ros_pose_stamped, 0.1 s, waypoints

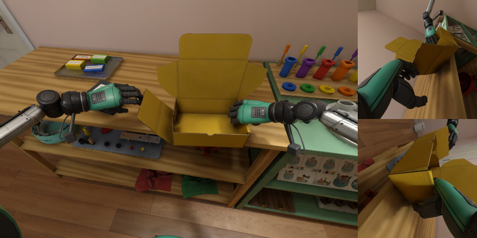R 547 -128 885, 58 10 -81, -9 99 6, 4, tips 14 42 123, 21 61 123, 4 62 126, -12 64 121, -28 65 109. L 494 251 948, 58 -37 -72, -14 83 -54, 58, tips 15 -10 124, 21 -84 126, 4 -83 126, -13 -84 122, -27 -86 109. Base. Head 10 43. Camera 117 15 1335, 66 13 -74, 17 -98 -1
right_pose: {position: {x: 0.5475, y: -0.1282, z: 0.8850}, orientation: {x: -0.034, y: 0.950, z: 0.041, w: 0.307}}
right_gripper: {position: 0.0040}
right_thumb: {thumb_x: 0.0140, thumb_y: 0.0425, thumb_z: 0.1226}
right_index: {index_x: 0.0210, index_y: 0.0610, index_z: 0.1235}
right_middle: {middle_x: 0.0036, middle_y: 0.0620, middle_z: 0.1256}
right_ring: {ring_x: -0.0124, ring_y: 0.0639, ring_z: 0.1211}
right_little: {little_x: -0.0280, little_y: 0.0648, little_z: 0.1090}
left_pose: {position: {x: 0.4941, y: 0.2509, z: 0.9481}, orientation: {x: -0.153, y: 0.916, z: -0.247, w: 0.277}}
left_gripper: {position: 0.0581}
left_thumb: {thumb_x: 0.0147, thumb_y: -0.0103, thumb_z: 0.1242}
left_index: {index_x: 0.0211, index_y: -0.0836, index_z: 0.1256}
left_middle: {middle_x: 0.0043, middle_y: -0.0832, middle_z: 0.1255}
left_ring: {ring_x: -0.0126, ring_y: -0.0841, ring_z: 0.1216}
left_little: {little_x: -0.0274, little_y: -0.0865, little_z: 0.1095}
base: {forward: 0.0000, left: 0.0000, turn_left: 0.000}
head: {pan: 0.176, tilt: 0.750}

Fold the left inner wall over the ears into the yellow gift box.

right_pose: {position: {x: 0.5470, y: -0.1301, z: 0.8766}, orientation: {x: -0.035, y: 0.949, z: 0.044, w: 0.311}}
right_gripper: {position: 0.0000}
right_thumb: {thumb_x: 0.0178, thumb_y: 0.0641, thumb_z: 0.1116}
right_index: {index_x: 0.0207, index_y: 0.0532, index_z: 0.1207}
right_middle: {middle_x: 0.0041, middle_y: 0.0528, middle_z: 0.1220}
right_ring: {ring_x: -0.0122, ring_y: 0.0626, ring_z: 0.1208}
right_little: {little_x: -0.0278, little_y: 0.0630, little_z: 0.1085}
left_pose: {position: {x: 0.5021, y: 0.2085, z: 0.9717}, orientation: {x: -0.152, y: 0.916, z: -0.246, w: 0.279}}
left_gripper: {position: 0.0582}
left_thumb: {thumb_x: 0.0148, thumb_y: -0.0108, thumb_z: 0.1248}
left_index: {index_x: 0.0212, index_y: -0.0840, index_z: 0.1257}
left_middle: {middle_x: 0.0043, middle_y: -0.0833, middle_z: 0.1256}
left_ring: {ring_x: -0.0126, ring_y: -0.0833, ring_z: 0.1215}
left_little: {little_x: -0.0281, little_y: -0.0856, little_z: 0.1096}
base: {forward: -0.0007, left: 0.0000, turn_left: 0.000}
head: {pan: 0.176, tilt: 0.748}
